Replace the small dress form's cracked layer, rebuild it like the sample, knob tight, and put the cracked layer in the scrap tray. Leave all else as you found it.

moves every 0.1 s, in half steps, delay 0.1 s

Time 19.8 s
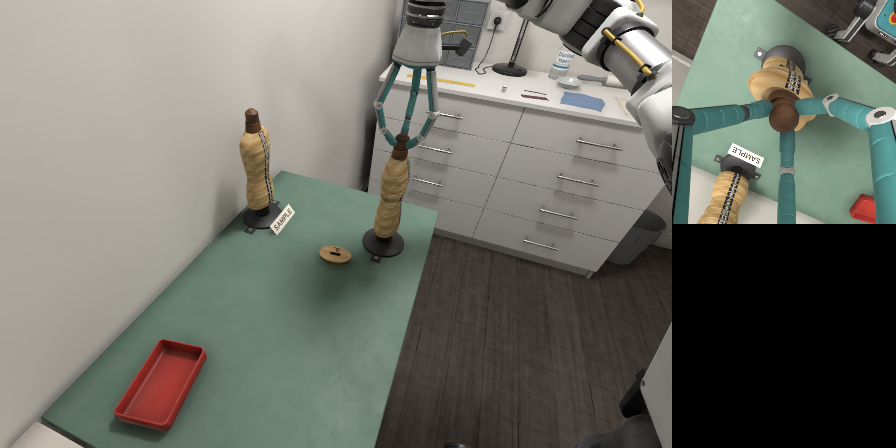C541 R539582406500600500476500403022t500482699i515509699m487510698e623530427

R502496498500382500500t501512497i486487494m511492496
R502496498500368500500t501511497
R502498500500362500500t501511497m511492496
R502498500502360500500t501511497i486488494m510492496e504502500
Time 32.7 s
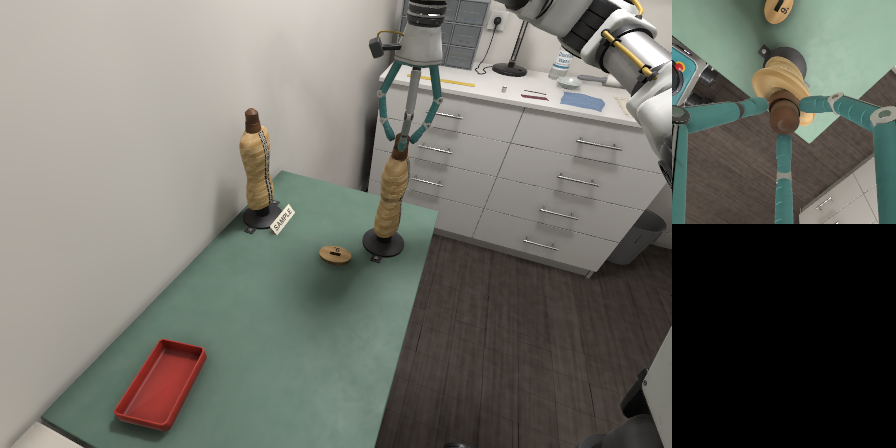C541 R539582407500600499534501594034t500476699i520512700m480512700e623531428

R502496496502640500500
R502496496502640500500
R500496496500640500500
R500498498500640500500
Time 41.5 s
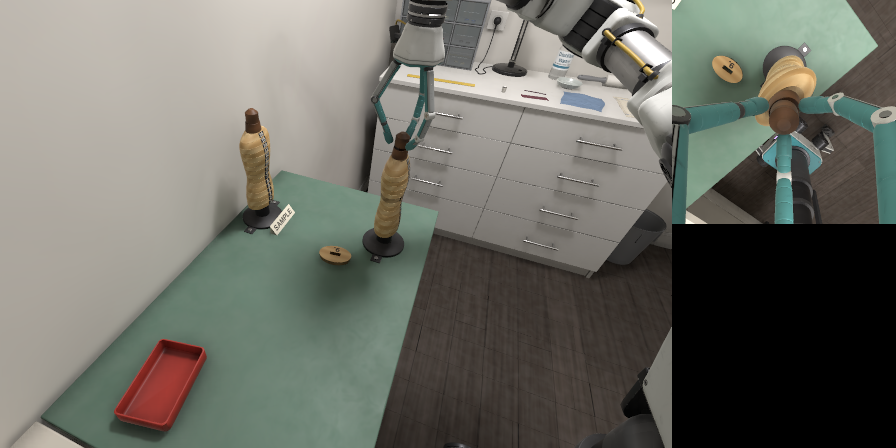C541 R539582407500600500596500474034t500477700i520512699m480512700e623531427

R500498496500640500500
R502496496500640500500
R502496496500638500500
R502496498500638500500
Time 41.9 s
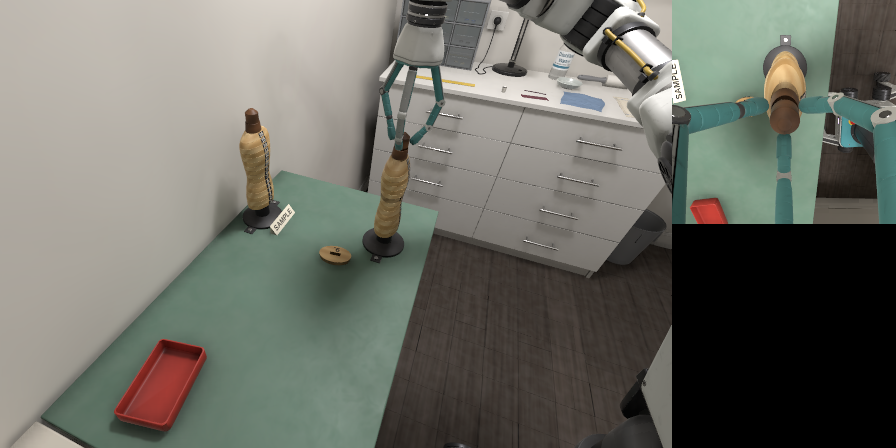C541 R539582407499600500549500413034t500477700i520512699m480512700e623530427

R502498498500640500500
R502498498500640500500e506500500
R502498496500640500500
R502496496500640500500
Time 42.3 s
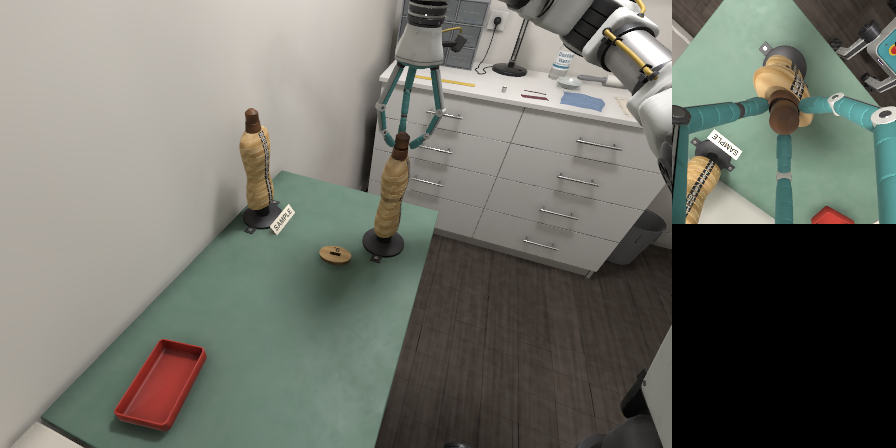C541 R539582407500600500473500404034t500477700i520512699m480512700e623530427

R502496496498624500500
R502498498498598500500
R500498498500564500500
R500498496500534500500
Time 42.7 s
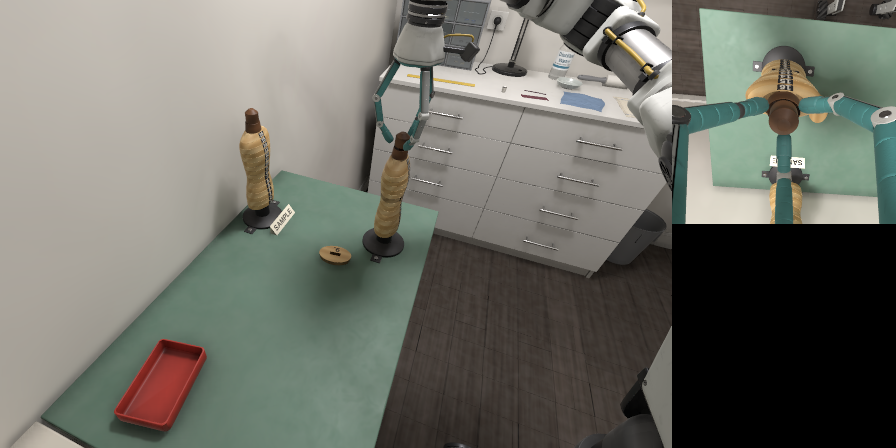C541 R539582407500600500423500436034t500477700i520512699m480512700e623530427

hold
hold
Rt500505500i496497500m505497500
hold
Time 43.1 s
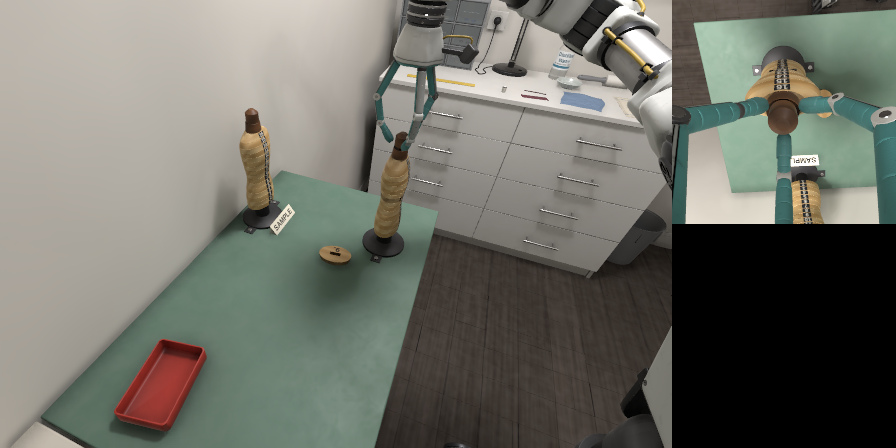C541 R539582407500600500419500441032t500477700i519511699m481511700e623530427

Rt500505500i496497500m505497500
Rt500501500i496498500m505497500
Rt500502499i498499499m502499499
Rt500506498i493496498m507496497
R502498498t500511497i488493496m512493495
Rt500512496i486492495m515491494
R502496498500476500500
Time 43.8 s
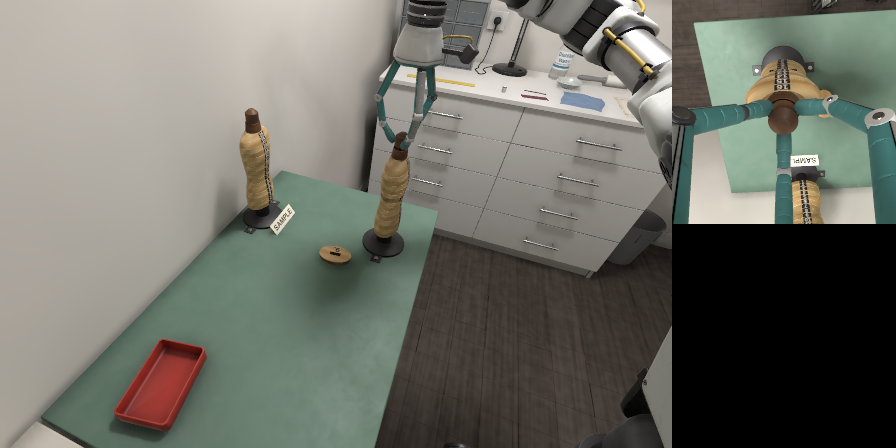C541 R539582407500600500419500441023t500482699i515509699m485509699e623530427

R502496496500432500500m514492495e506502500
R502496496500392500500t500510497i487491495
R502496496502370500500m515492495
R502496496502362500500e504502500
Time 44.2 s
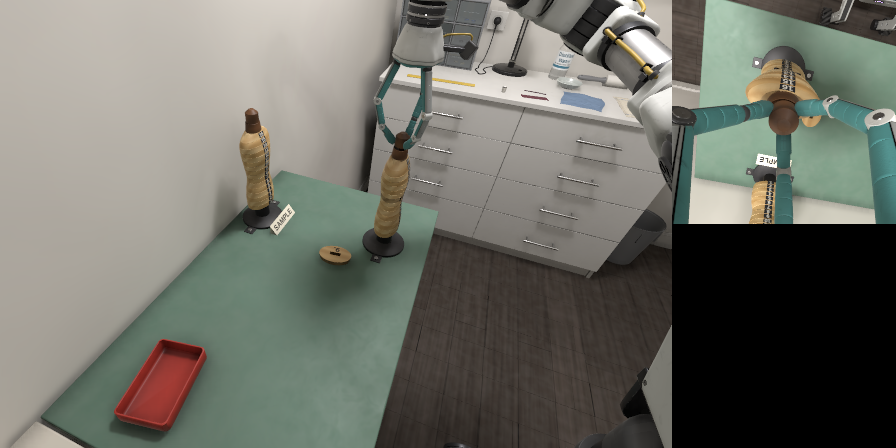C541 R539582407500600500456500410022t500482699i515509699m485508699e623530427

R502496496502358500500
R500496498500356500500
R500496498500356500500
R500496498500356500500e504502500
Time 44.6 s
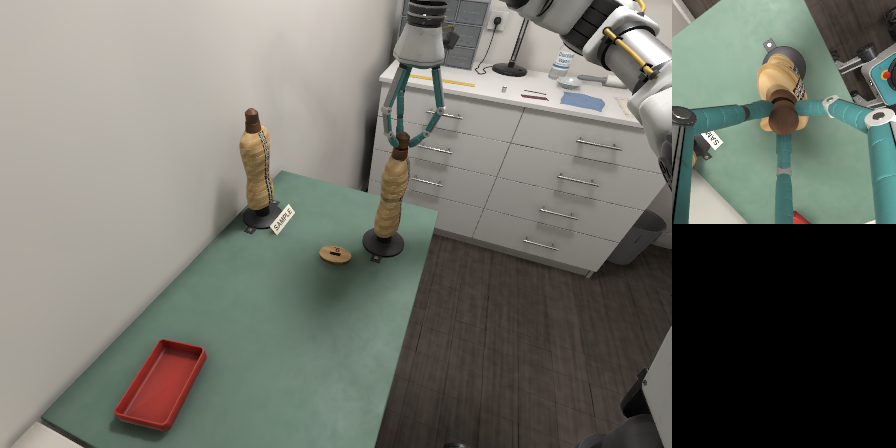C541 R539582407500600500534500406022t500483699i515509699m485509699e623530427

R502496496500356502500t500508498i489492496m513494496
R502496496500356502500t500506498i491493496m511495496
R502498496500356500500
R500498498502356500500
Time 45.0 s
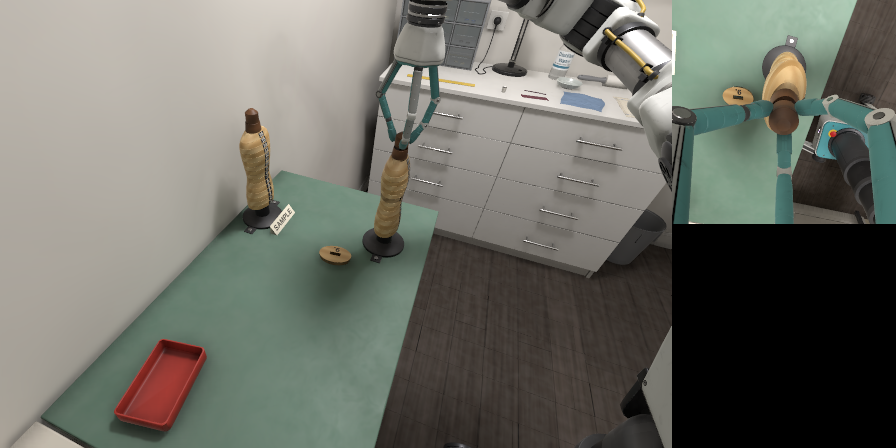C541 R539582407500600499592500460023t500482699i516509699m485509699e623530427

R500496498502358500500m510495497e502502500
R500496498500358502500
R500496496500356500500
R500498496500356500500
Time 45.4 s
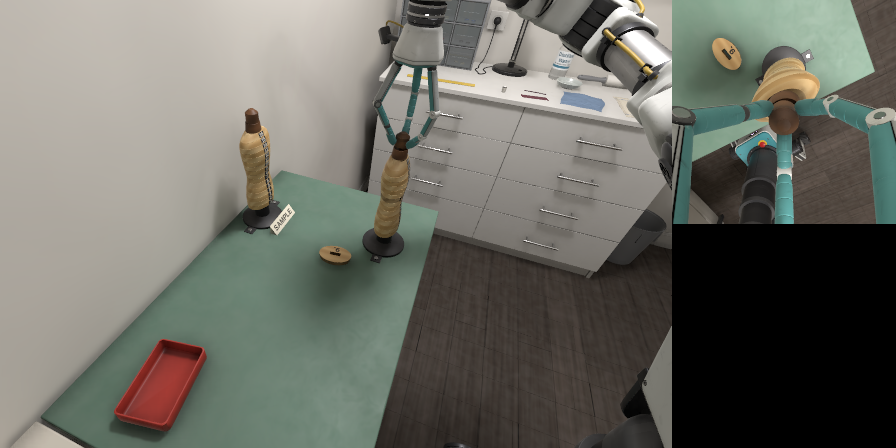C541 R539582407500600500592500539023t500482699i516509699m485509700e623530427

R500498496500356500500
R502496496500356502500e508506500
R502496496500356502500i490493497m512494496
R502496496500356500500t500507498i489492496m513494495
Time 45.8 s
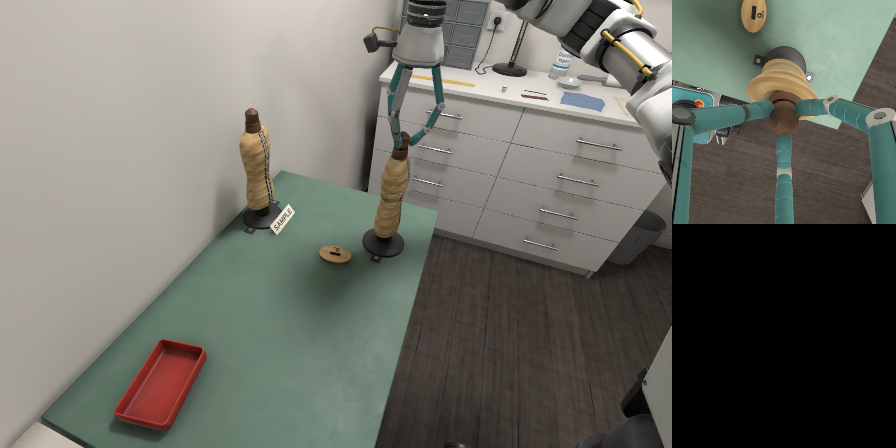C541 R539582407500600500535500594023t500482699i516509699m485509700e623531427

R500498496500356500500t500506499i490493497m511495496
R500498496500356500500e504502500
R500496496500358500500
R502496496500358500500t500507498i489493496m513494496
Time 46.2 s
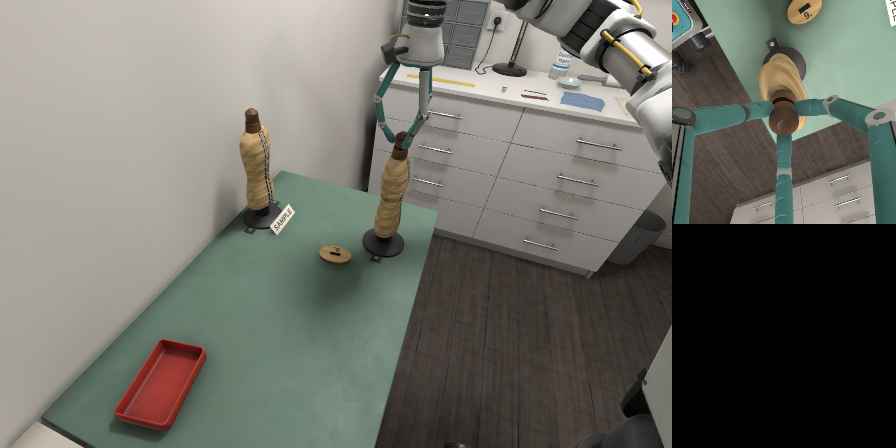C541 R539582407500600500456500590023t500482699i515509699m485509699e622531427

R502498496500356500500t500508498i488492496
R502498496500380500500
R502498496500424500500m514494496
R502498496500464500500
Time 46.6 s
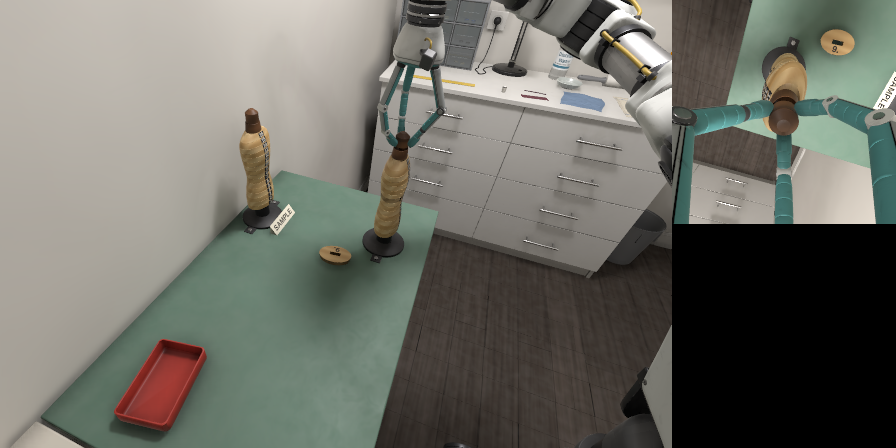C541 R539582407500600500409500542023t500482699i515509699m485509699e622531428

hold
Rt500509498i487491495m516493495
Rt500509497m516493494
Rt500507498i490493496m512494496
Rt500502499i496498499m504498499
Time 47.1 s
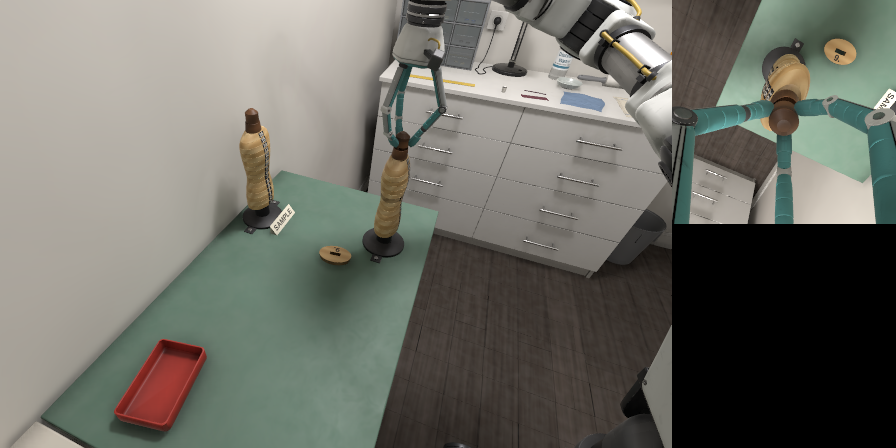C541 R539582407500600500407500537025t500481699i516510699m483510700e622532428

Rt500499500i501500500m499500500
Rt500498500i501501500m499501500
Rt500498500i502501500m499501500
Rt500498500i502501500m498501500
Rt500497500i503501500m497502500
Ri502501500
Rt500498500
Ri501500500
R500496498502508500500i501500500
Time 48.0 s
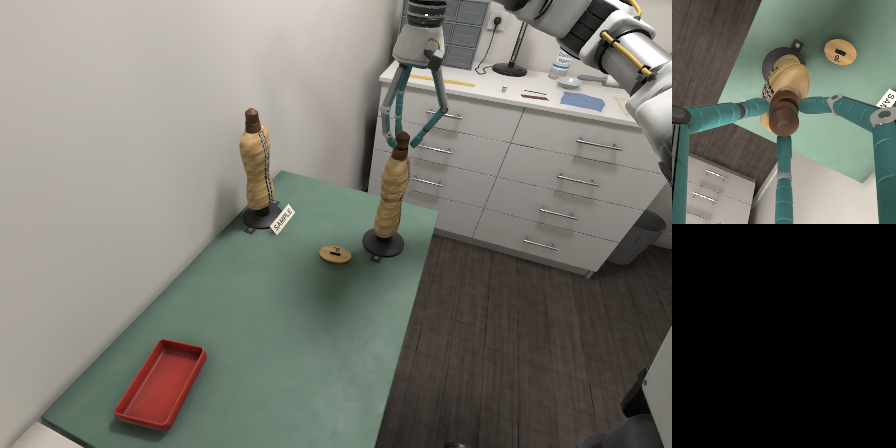C541 R539582406500600500407500537033t500477699i519511699m480512700e622532428

R500496498500544500500
R502496498500586500500e510500500
R502498496500618500500
R502498496500632500500
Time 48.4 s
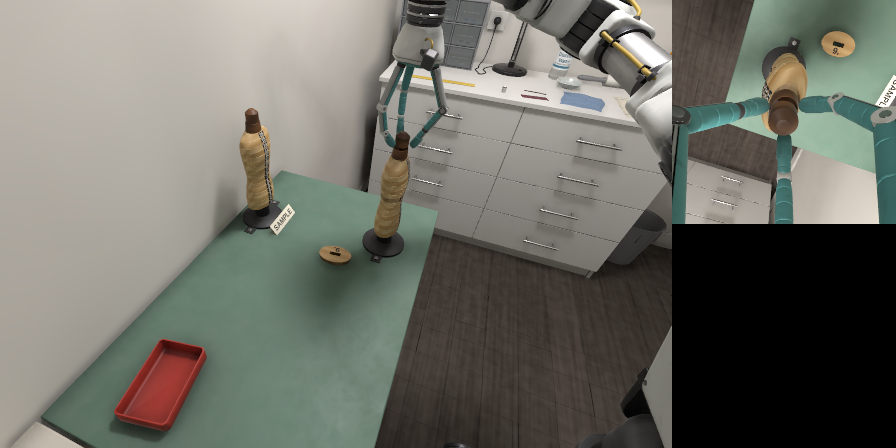C541 R539582407500600500421500562034t500477699i520511699m480512700e622531428

R502498496500636500500
R500498498500638500500
R502498498500640500500e510502500
R502498498500640500500
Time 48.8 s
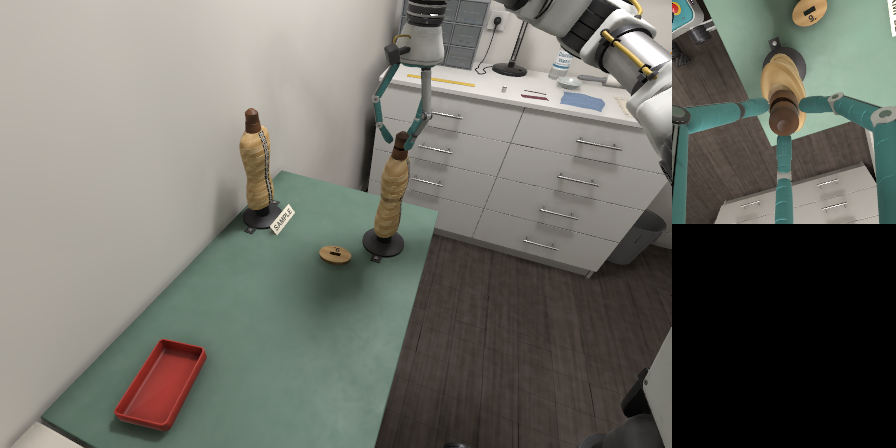C541 R539582407500600500486500599034t500477699i520511699m480512700e622531428

R502496496502640500500
R500496496502640500500
R500498496500640500500
R500498496500640500500e506502500
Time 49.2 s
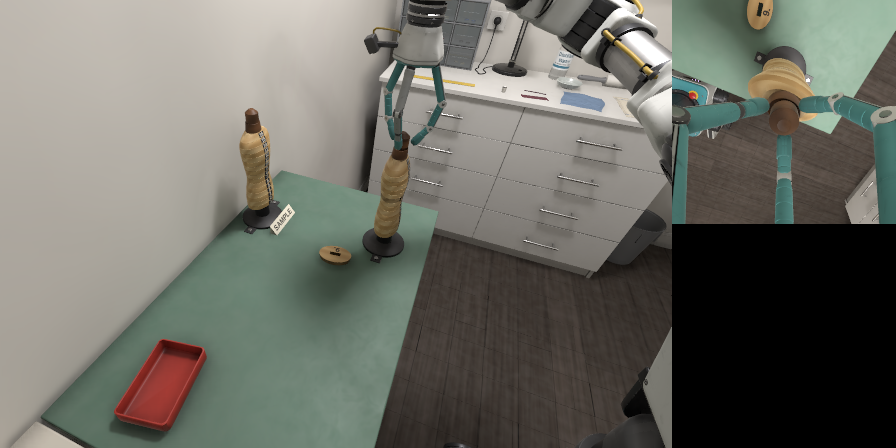C541 R539582407500600500561500579034t500477699i520511699m480512700e622531428

R502498498500640500500
R502496498500638500500
R502496496500638500500e508502500
R502498496500640500500
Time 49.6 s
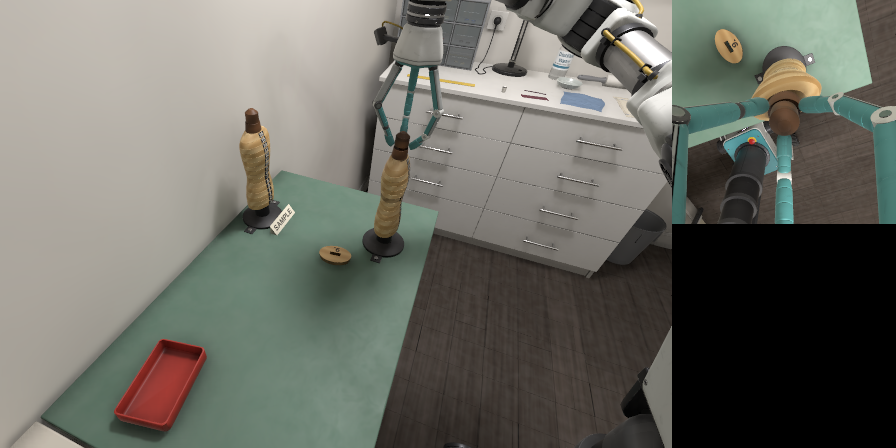C541 R539582407500600500599500513034t500477699i520511699m480512700e623531427

R502498496500640500500
R500498496500640500500e508500500
R500498498500640500500
R502496498500640500500
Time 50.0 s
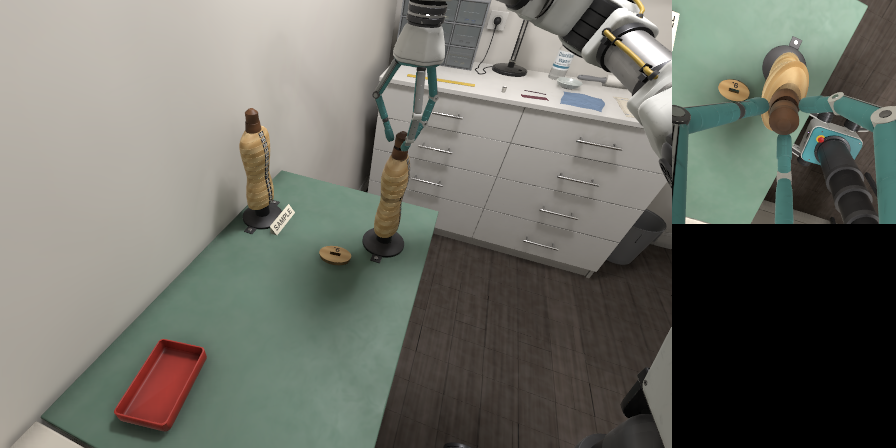C541 R539582407500600500579500439034t500477699i520511699m480512700e623530427

R502496496500640500500
R502496496500640500500
R502498496500640500500e504496498
R502498498500638500500
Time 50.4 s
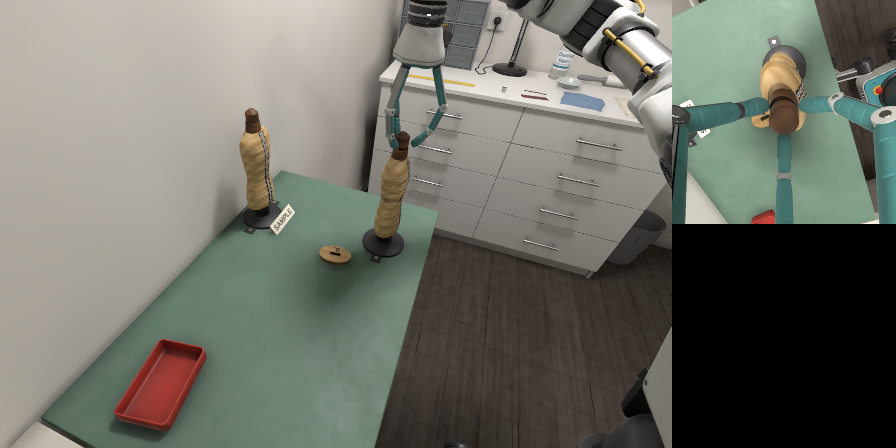C541 R539582407499600500512500401034t500477699i520511699m480512700e623530427

R502496498500638500500
R502496498500634500500
R500494498500612500500
R500492496500582500500
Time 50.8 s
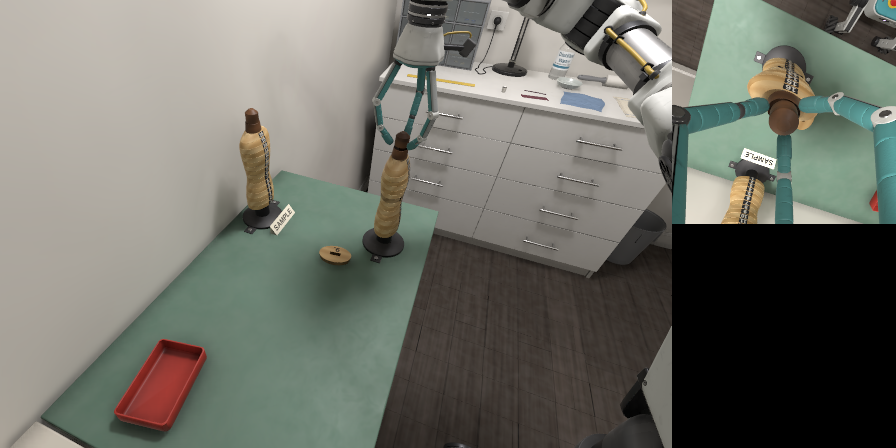C541 R539582407500600500439500420034t500477699i520511699m480512700e623529427

R502492496500548500500
hold
hold
Rt500502500i498499500m503498500
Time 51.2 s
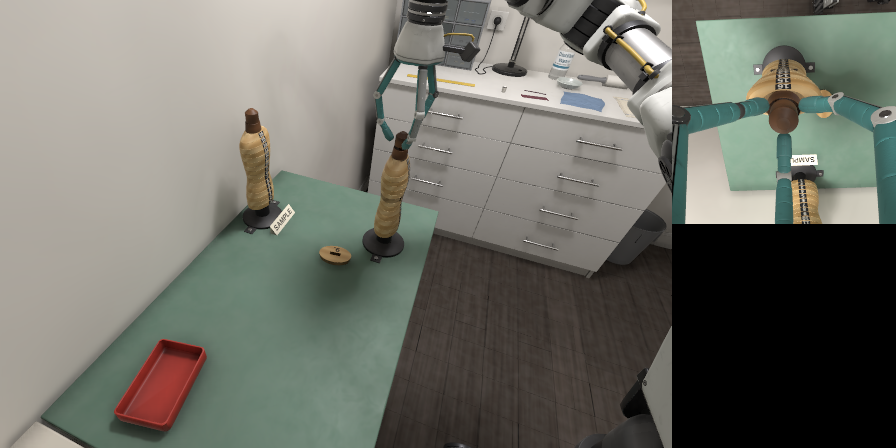C541 R539581407500600500420500441034t500477699i520511699m480512700e623529427

Rt500504500i496498500m505497500
Rt500504500i496498500
Rt500504500i496498500m505497500
Rt500504500i496498500m501499499
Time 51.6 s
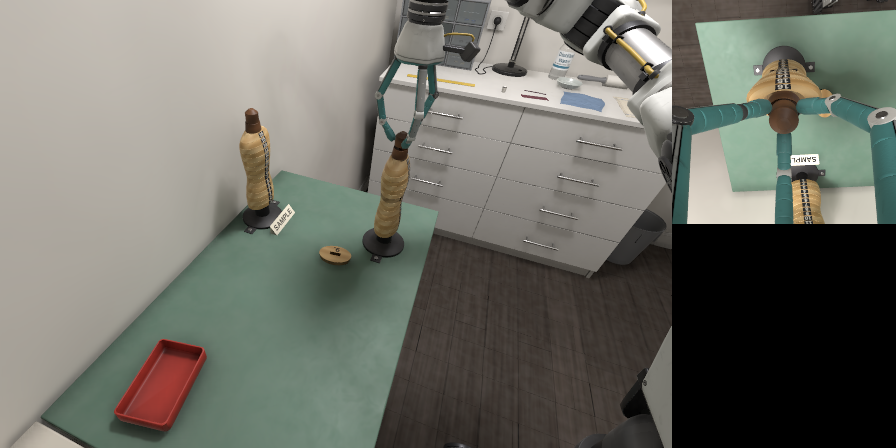C541 R539581407500600500419500441025t500481699i516510700m484510700e623529427

Rt500499500i499500500
Rt500504499i495497498m507496498
Rt500508497i490494496m513493496
R500498498500492500500m512493496
R500498496500456500500
R500496496500412500500e504502500
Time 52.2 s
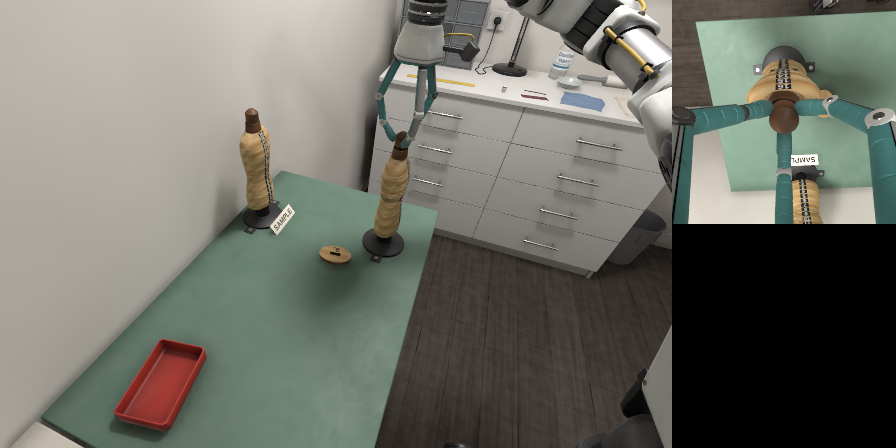C541 R539581407500600500424500436023t500482699i515509699m485508699e623529427

R502496496500380500500m510495497
R502496496500364500500
R502496496500358500500
R502496496500356500500e504502500
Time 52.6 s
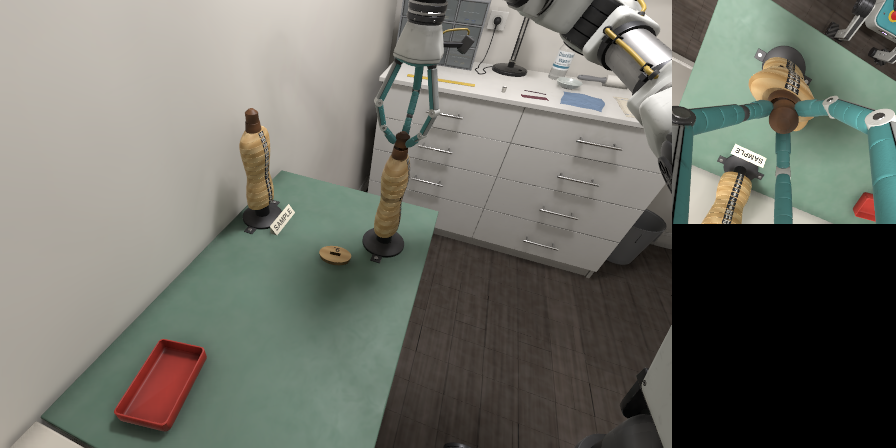C541 R539581407500600500484500401023t500482699i515510699m484508699e623530427

R502498496500356500500i492493497m511496497
R502496496502356500500
R502496496502356500500
R502496498500356500500
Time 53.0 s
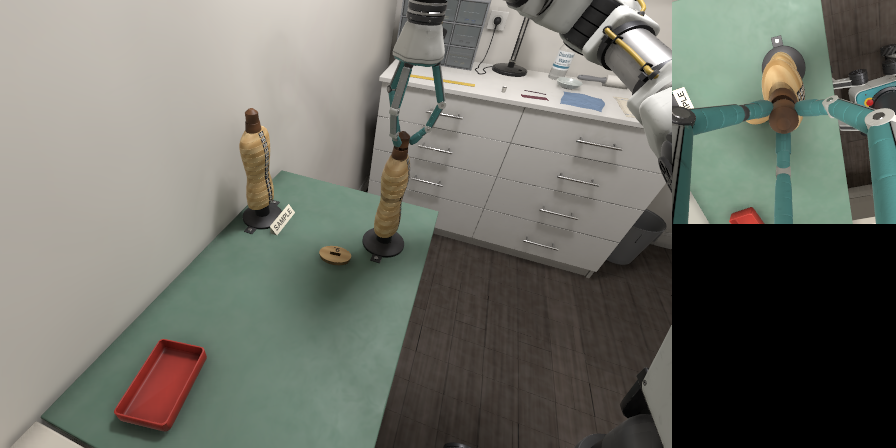C541 R539581407500600500561500421023t500482699i515509699m485508700e623530427

R502498498500358500500e504504500
R500498498500358500500
R500498496500356502500
R500498498500356502500i492492496m511497496
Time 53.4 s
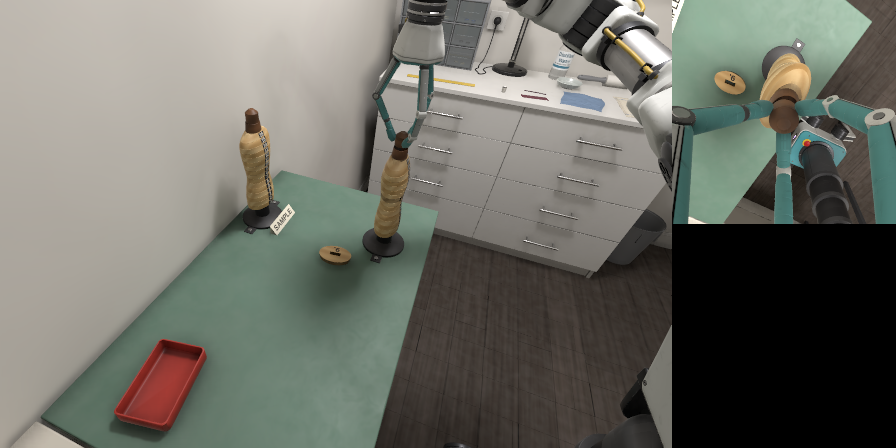C541 R539581407500600500599500489023t500482699i515509699m485509700e622530427

R502496498500356502500
R502498498502356500500e504504500
R500496498502356500500
R500496498502356500500
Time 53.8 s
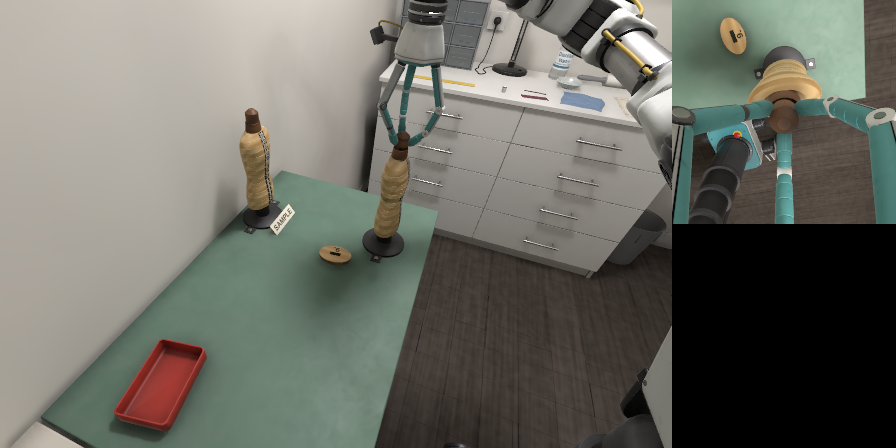C541 R539581407500600500576500565023t500482699i516509699m485509699e623530427

R500498498500358500500t500508498i490491496m512495496
R500498498500358500500t500509498i489490496m513494496e504502500
R500498496500356500500t500510497i487490495m515493495
R500496496500356500500
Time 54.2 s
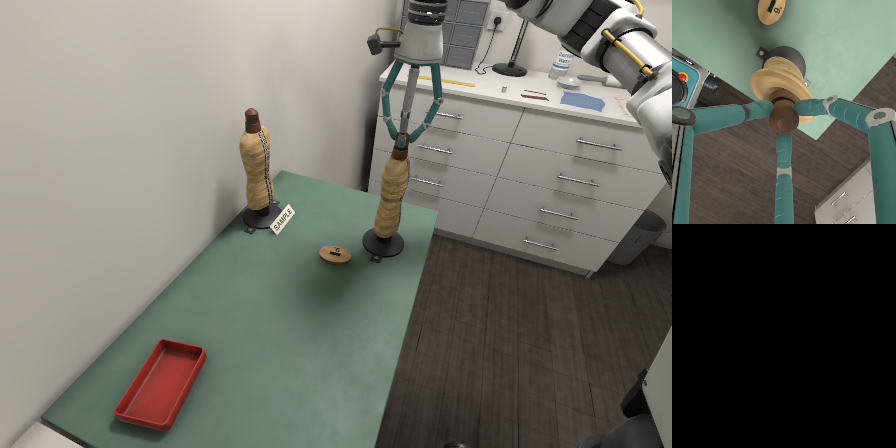C541 R539581407500600500506500600022t500482699i515509699m485509699e622530427

R500496496500356500500
R500498496500356500500i488489495
R500498496500356500500e504504500
R502498496500364500500
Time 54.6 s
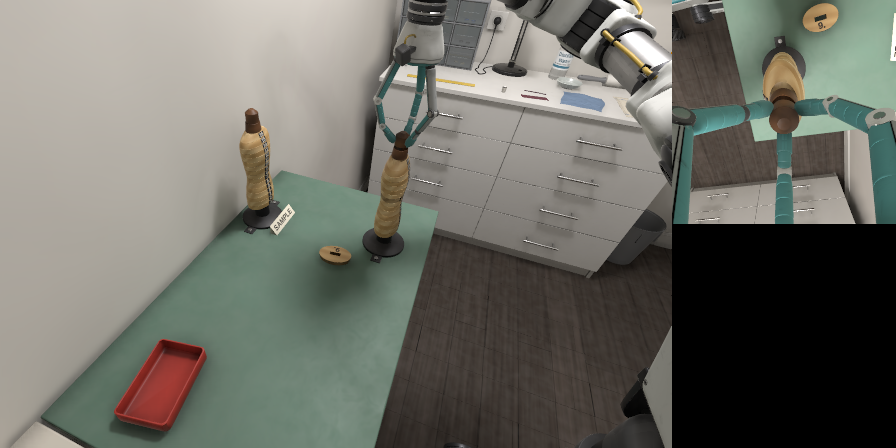C541 R539581407500600500431500573022t500482699i516509699m486509699e622531428

R502496496500402500500
R500496496500446500500
hold
Rt500508498i489492497m511494497
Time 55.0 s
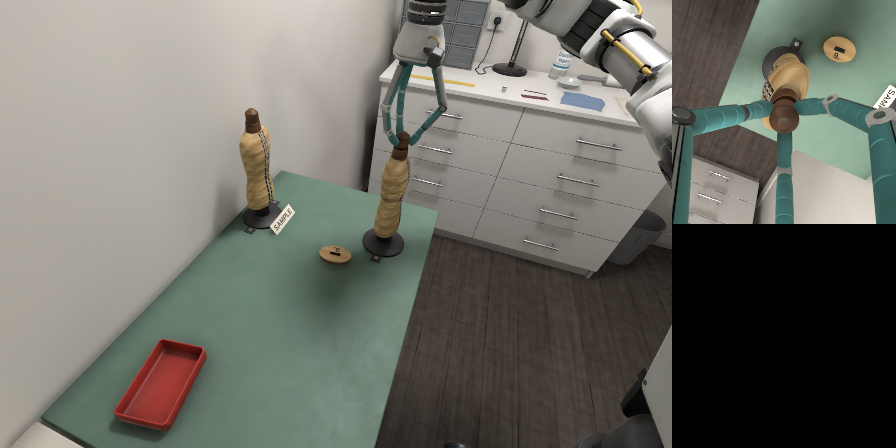C541 R539581407500600500407500538022t500482699i516508699m486509699e622531428

Rt500507498i490493497m510495497
Rt500509498i488492496m511494497
R502490496t500511497i486491495m514493496
R502478496
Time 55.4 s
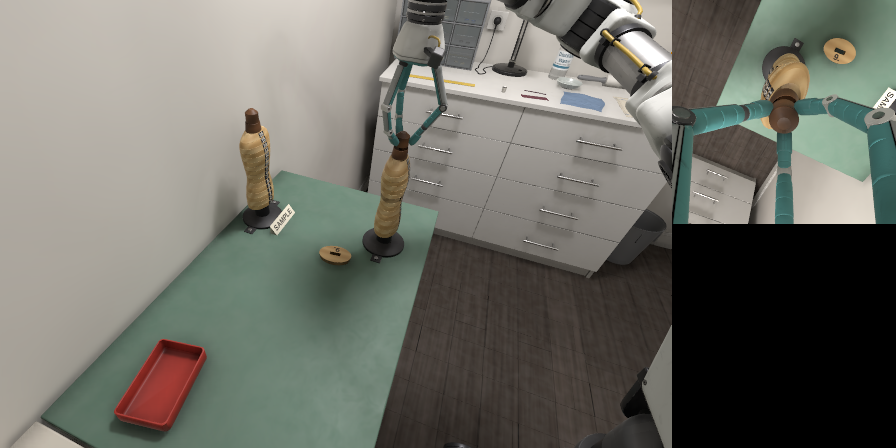C541 R539581407500600500407500537022t500482699i516509699m486509700e622531427

R502466496t500509497i489492495m511494496
R502460496t500507498i491493496m509496497
R502466496
Ri490493497
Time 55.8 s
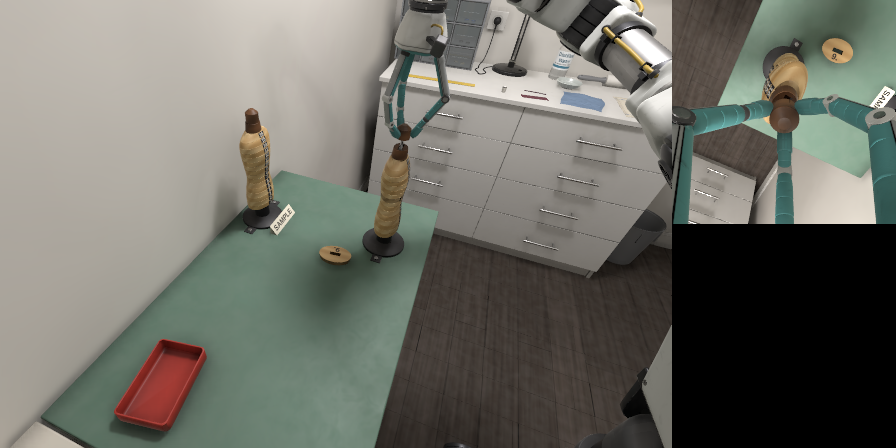C541 R539576407500600500407500537023t500482699i517508699m486509700e621529427

Rm508495497
hold
hold
R490498484
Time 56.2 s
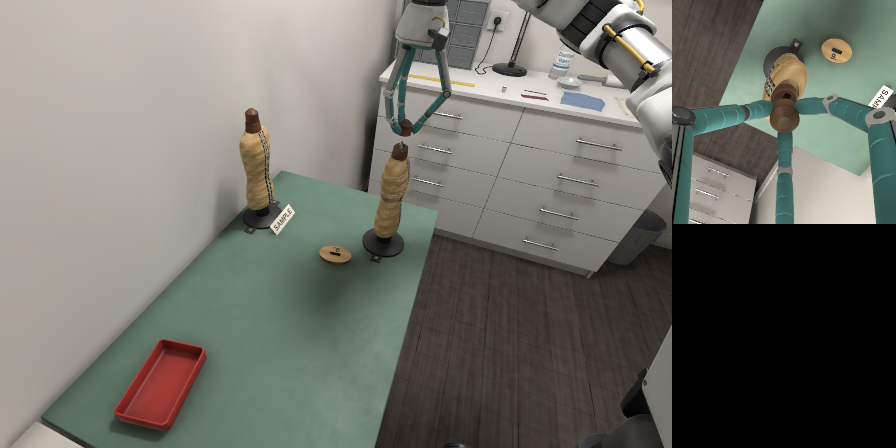C541 R539575407500600500407500537023t500482699i517508699m486509700e621529427

R477502470
R459520449
R445540433500498500500i489494496m508494497e452476495
R436562421e442474493
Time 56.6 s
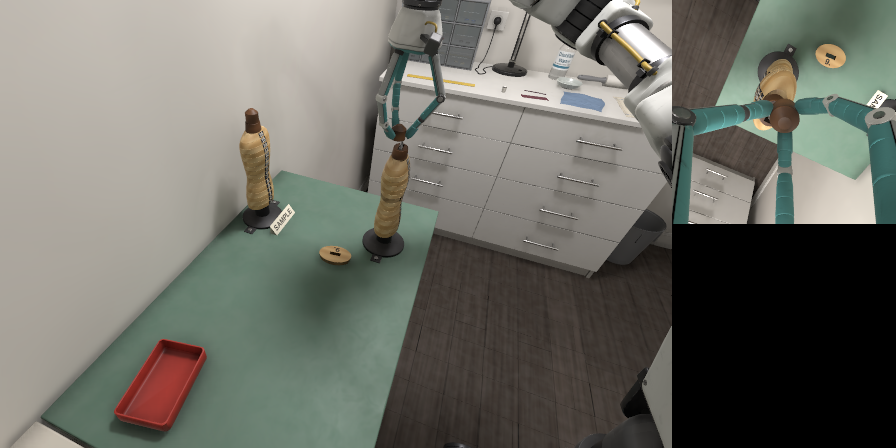C541 R534578400500600500407500537023t500482699i517509699m486509700e615526427

R432576415
R432586415
R434592417t500508498i488492496m511494496
R436596419t500510497i486491495m512493495
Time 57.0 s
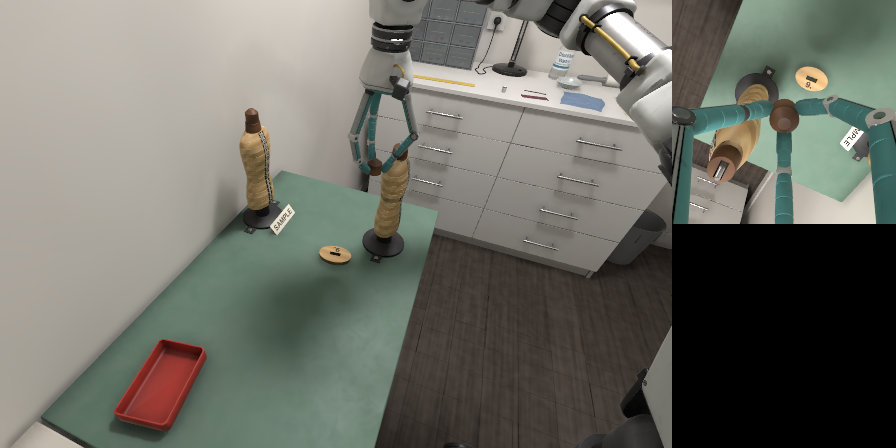C541 R522591387501600500407501537023t500482699i516509699m486509700e602522424

R439600423m513492495e418502482
R441604427
R445608431500498502500
R449614435
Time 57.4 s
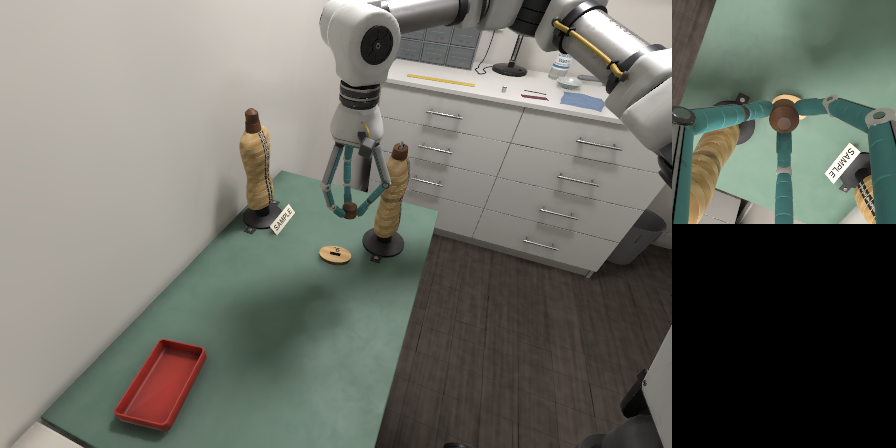C541 R512609375501600500407501536022t500482699i516509699m486508700e586522420

R453618441
R461622449e428538477
R471624459
R483614474
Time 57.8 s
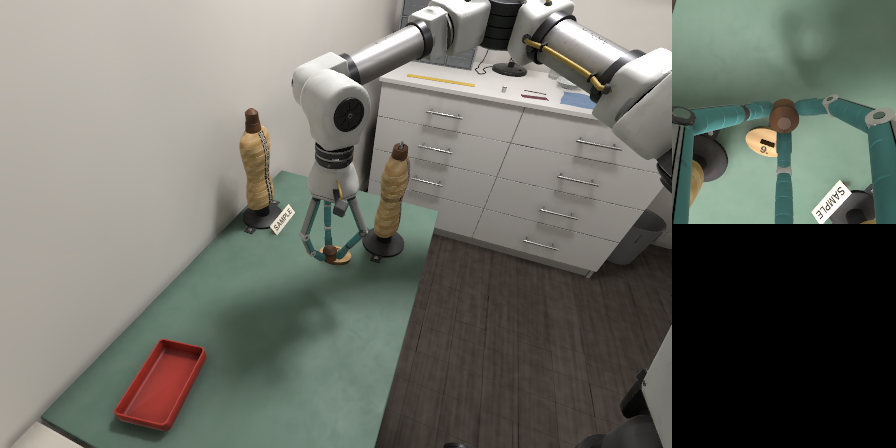C541 R505629367501600500407501536022t500482699i516509699m486508700e572528416

R490600484
R496580492
R500564496t501507498i489493496m508496497
R502546496
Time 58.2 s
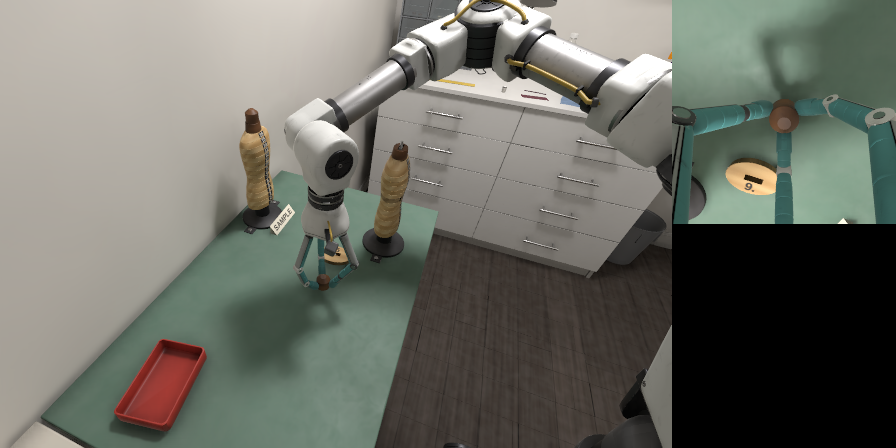C541 R503644365500600500407500536022t500482699i516509699m486508700e567535414

R502532498t500505498i492495497m506497498
R502518498t500502499i497498499m502499499
Rt500499500i501500500m500499500
Rt500499500i501501500m499500500
